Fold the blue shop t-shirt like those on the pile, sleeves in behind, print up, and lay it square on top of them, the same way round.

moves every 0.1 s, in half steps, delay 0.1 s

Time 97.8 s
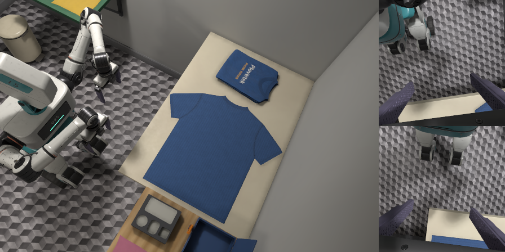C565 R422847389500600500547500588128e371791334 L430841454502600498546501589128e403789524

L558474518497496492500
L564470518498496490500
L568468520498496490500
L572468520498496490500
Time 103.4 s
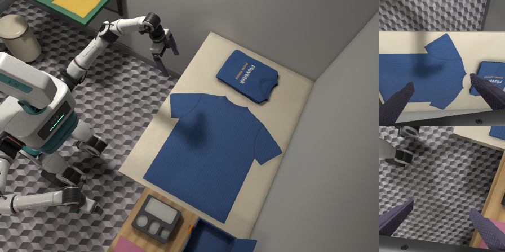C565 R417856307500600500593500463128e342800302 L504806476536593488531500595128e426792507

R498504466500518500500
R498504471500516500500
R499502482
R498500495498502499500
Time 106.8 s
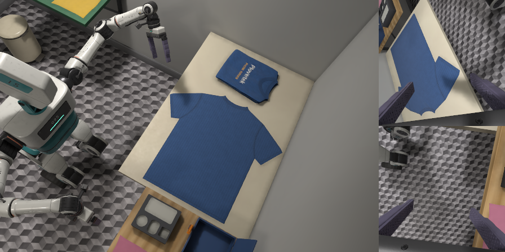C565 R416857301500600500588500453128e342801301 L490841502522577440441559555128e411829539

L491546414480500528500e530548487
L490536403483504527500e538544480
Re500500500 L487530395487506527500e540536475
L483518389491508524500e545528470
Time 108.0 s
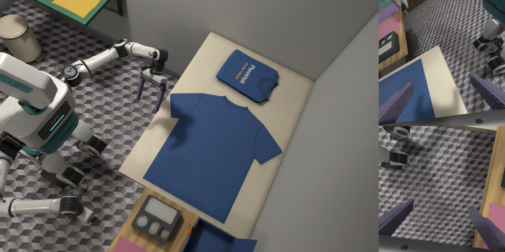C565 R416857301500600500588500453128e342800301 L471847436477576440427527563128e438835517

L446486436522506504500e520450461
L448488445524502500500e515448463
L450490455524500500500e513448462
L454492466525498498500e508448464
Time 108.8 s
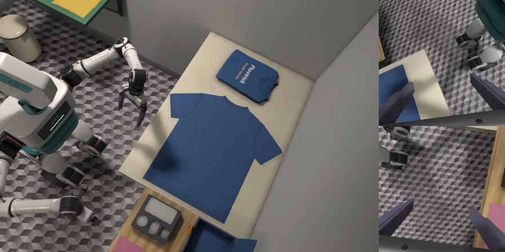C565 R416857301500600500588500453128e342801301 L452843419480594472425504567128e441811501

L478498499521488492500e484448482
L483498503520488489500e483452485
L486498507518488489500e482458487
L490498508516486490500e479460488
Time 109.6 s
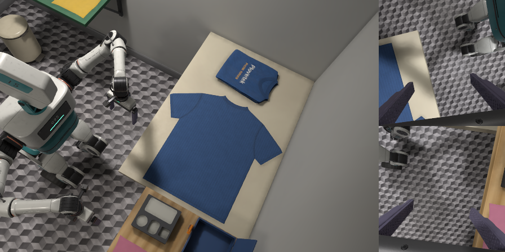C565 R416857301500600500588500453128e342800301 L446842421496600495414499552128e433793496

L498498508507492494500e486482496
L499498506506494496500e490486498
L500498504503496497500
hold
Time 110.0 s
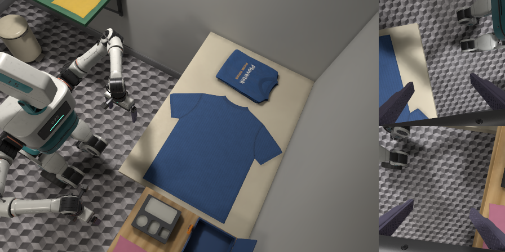C565 R416857301500600500588500453128e342800301 L446842423499600500412500548128e431790495

L499500502501498498500
hold
hold
hold
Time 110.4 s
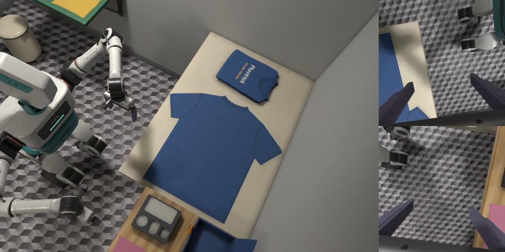C565 R416857301500600500588500453128e342800301 L446842423500600500412500547128e431790495

B500500502
B500500507
B500500515
B500500524
B500500532
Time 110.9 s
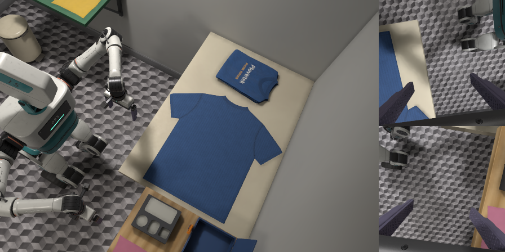C565 R420857304500600500590500456128e347800301 L446842426500600500410500544128e428790499

R501500503 L501500503 B500500539
B500500546
B500500553
R502500501 B500500559
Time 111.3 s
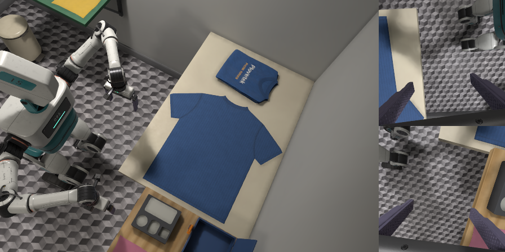C565 R435857316500600500595500468128e364800304 L445842440500600500405500532128e417790511

B500500564
B500500569
B500500573
B500500576
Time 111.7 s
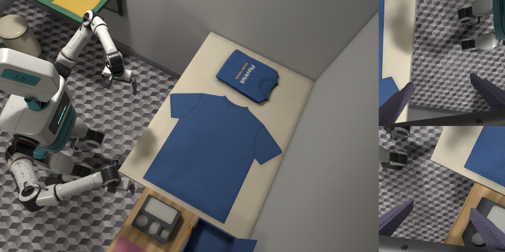C565 R454857338500600500599500487128e388800313 L439842462500600500401500513128e397790526

L499500502 B500500579
R500500500500500500500 B500500582
B500500583
B500500582
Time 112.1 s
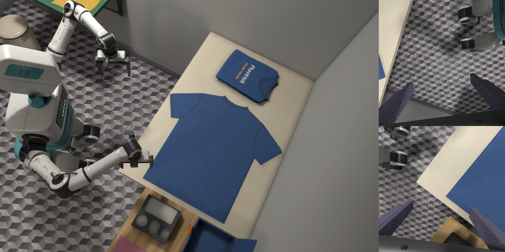C565 R472857369500600500599500511128e414800329 L427842486500600500401500489128e370790538

B500500581
B500500581
B500500579
B500500575
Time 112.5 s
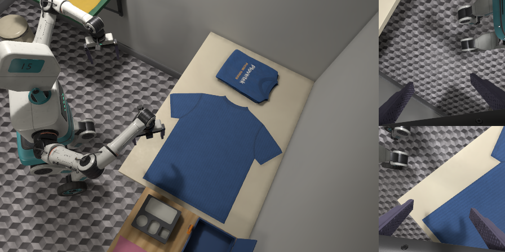C565 R481857404500600500593500536128e434800351 L409842506500600500407500464128e341790543

B500500571
B500500567
B500500562
L501500498 B500500556
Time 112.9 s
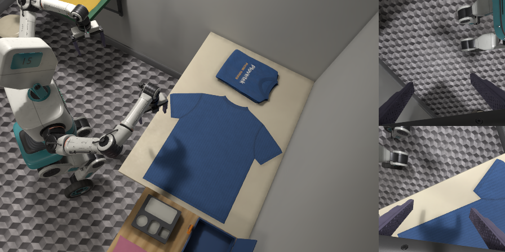C565 R482857435500600500584500555128e447800373 L389842520500600500416500446128e316790541

B500500550
B500500543
B500500536
R501500498 B500500528
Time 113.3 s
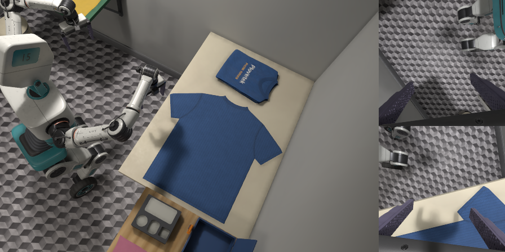C565 R479857456500600500575500566128e453800388 L375842527500600500425500434128e301790538

B500500521
L503500499 B500500512
R501500498 B501500505
B506500500
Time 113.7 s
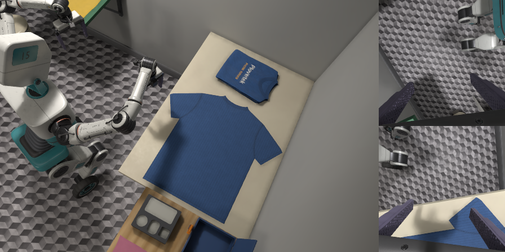C565 R477857464500600500571500570128e455800393 L370842529500600500429500430128e296790536

B516500499
B528500500
B538500500
B547500500
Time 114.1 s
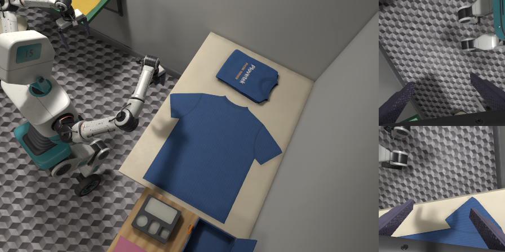C565 R483857469500600500571500570128e462800400 L376842534500600500429501430128e304790544

R500500500 B554500499
B560500499
B564500499
B566500500
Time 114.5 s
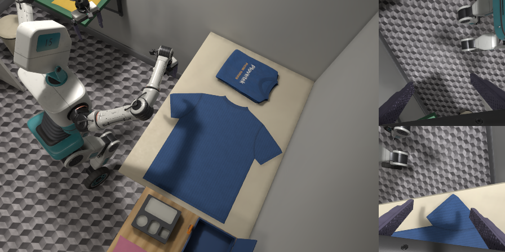C565 R500857486500600500572500570128e481800417 L393842551500600500428500430128e323790562

B567500500
B565500499
B561500499
B556500500
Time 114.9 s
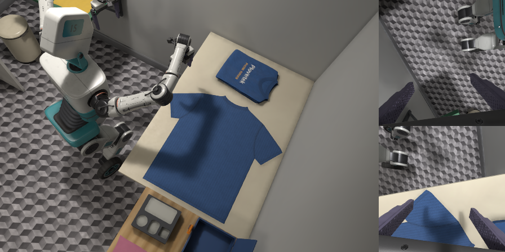C565 R521857506500600500572500570128e501800437 L415842571500600500428500430128e343790581

B550500500
B542500499
B532500499
B522500500
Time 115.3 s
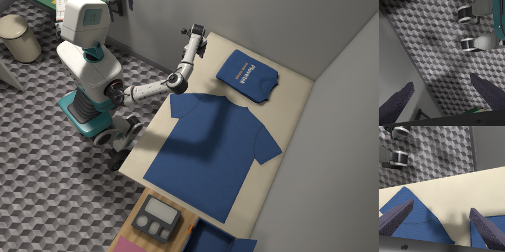C565 R536857520500600500572500570128e514800450 L430842586500600500428500430128e357790595

B511500500
hold
hold
hold
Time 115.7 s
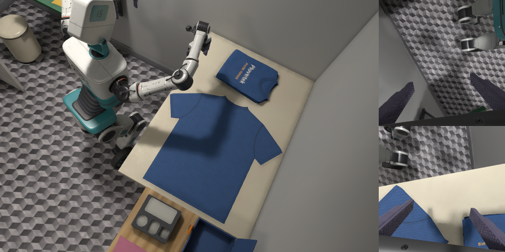C565 R539857523500600500572500570128e516800452 L432842589500600500428500430128e359790596

hold
hold
hold
hold
B500500495
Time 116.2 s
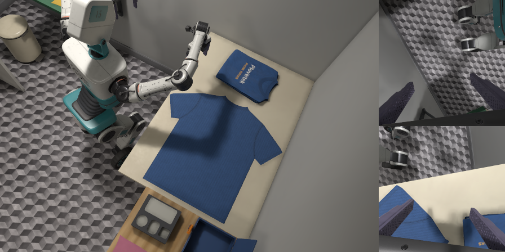C565 R539857523500600500572500570128e516800452 L432842588500600500428500430128e359790596

B500500488
B500500479
R501500498 B500500471
B500500464
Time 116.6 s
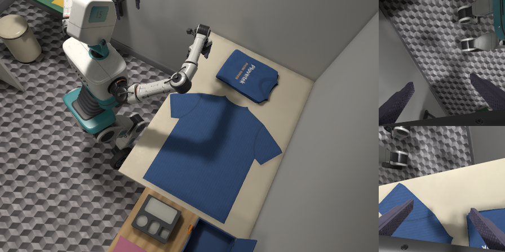C565 R541857515500600500576500565128e514800445 L438842586500600500424500435128e366790599

L503500499 B500500457
B500500449
R501500498 B500500443
B500500438
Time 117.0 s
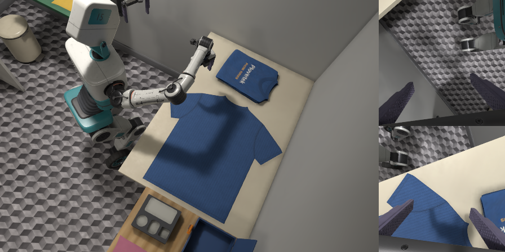C565 R544857493500600500585500553128e507800428 L454842579500600500415500447128e383790602

B500500433
B500500428
B500500424
L501500498 B500500421
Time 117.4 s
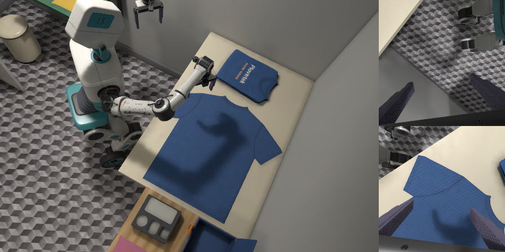C565 R543857461500600500594500534128e493800406 L473842565500600500406500466128e409790602

R498500499 B500500419
B500500418
B500500417
R500500500 B500500418
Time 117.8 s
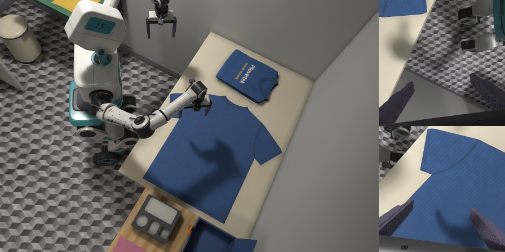C565 R532857426500600500600500510128e470801384 L490842544500600500400500491128e438790596

B500500419
B500500421
B500500423
B500500427
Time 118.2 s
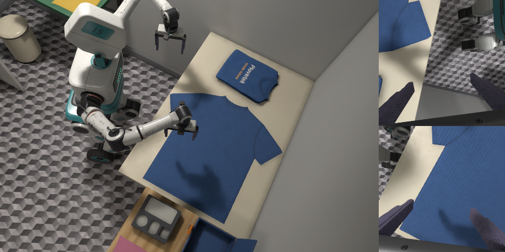C565 R514857395500600500599500485128e444801370 L502842519500600500401500515128e464790582

B500500432
B500500437
L499500502 B500500442
R502500501 B500500448
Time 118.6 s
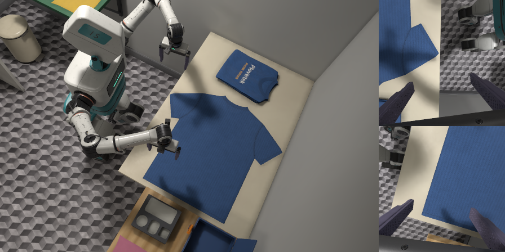C565 R495857374500600500594500466128e421801363 L507842499500600500406500534128e482790568

B500500455
B500500463
B500500470
B500500478
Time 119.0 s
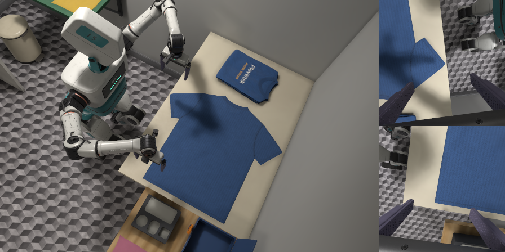C565 R481857363500600500590500455128e407801361 L508842486500600500411500545128e491790557

R502500501 L501500503 B500500486
B500500494
R501500503
hold
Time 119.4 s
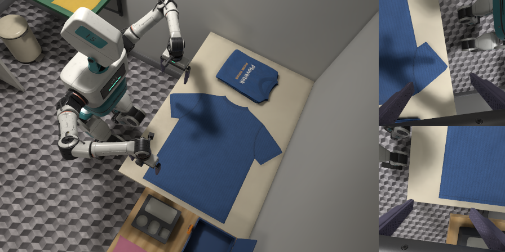C565 R478857362500600500588500453128e404800361 L508842483500600500412500547128e493790555

hold
hold
R501514498500500500492 L502520501500500500492
R503530497500500500482 L503540499500500500483
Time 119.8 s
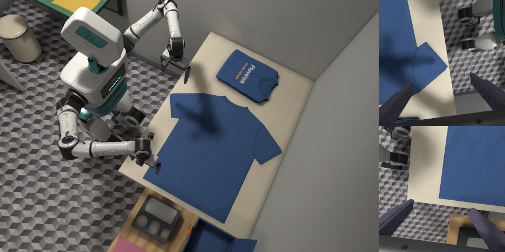C565 R478858362500600500588500453128e404801361 L508844483500600500412500547128e493790556

R504542495 L503556497
R503546495500500500477 L505562498500500500471
R503550497 L504566500
R504552495500500500487 L504570500500500500484e512518503
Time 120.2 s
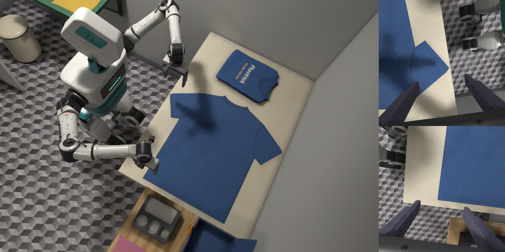C565 R479868361500600500588500453097e404805359 L509857483500600500412500547099e497795557

R505554494 L505574498e513518501
R505558494500500500487 L505578498500500500487e515522500
R504558495 L505580498e516526499
R504558495500500500487 L505578498500500500489e517526497
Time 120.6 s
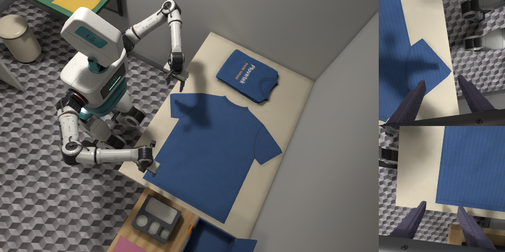C565 R480880359500600500588500453071e405809357 L510874483500600500412500547074e500800556

R504556495 L505574498e518526495
R504554495500500500490 L505572498498500499490e516524494
R504550495 L505568498e514522493
R504546495501500498492 L505562498500500500492e513520491
